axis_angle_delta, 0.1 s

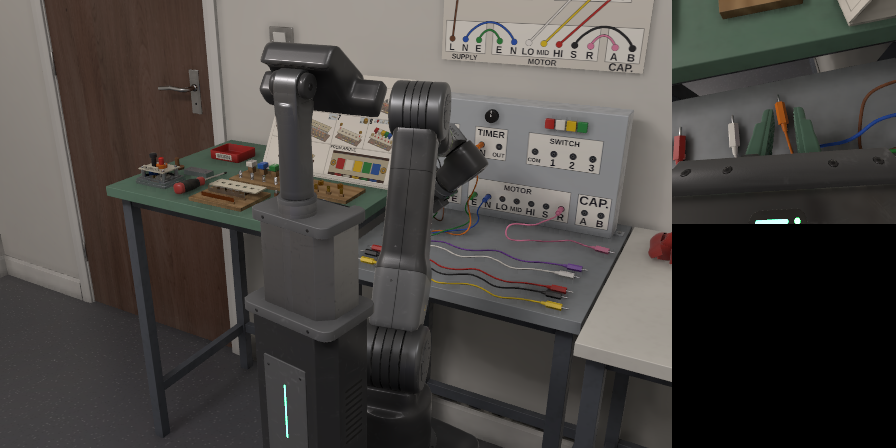R 537 290 45, -1 71 -71, 100 2 0, 21. Base. Camera -795 -580 671, 71 59 -38, 63 -78 -2

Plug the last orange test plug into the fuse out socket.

position: 0.0 0.2 -0.3; rotation: -0.02 0.03 1.00 1.5; gripper: 1.8
base: 0.0 0.0 0.0
